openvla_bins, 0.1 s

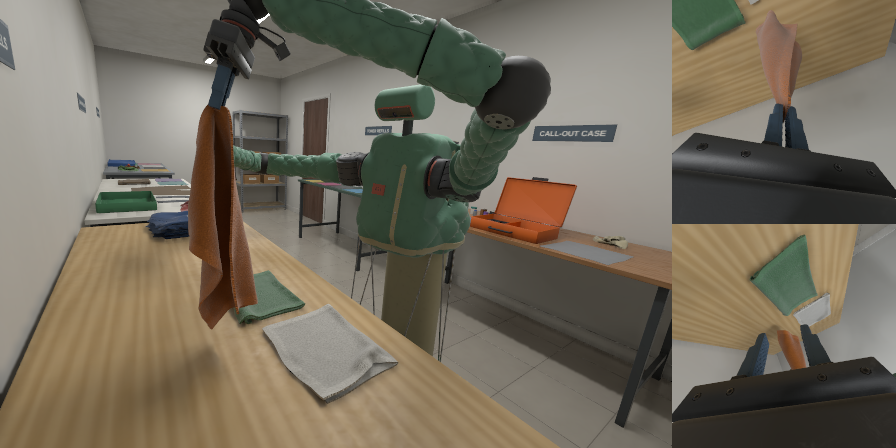R -387 -93 1087, 33 87 -36, 93 -23 29, 45. L -220 -225 582, -31 95 6, 1 7 -100, 6. Base. Camera 1264, 6 -97 -24

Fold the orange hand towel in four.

128 126 129 123 128 127 129 124 125 138 124 141 130 0 128 128 128
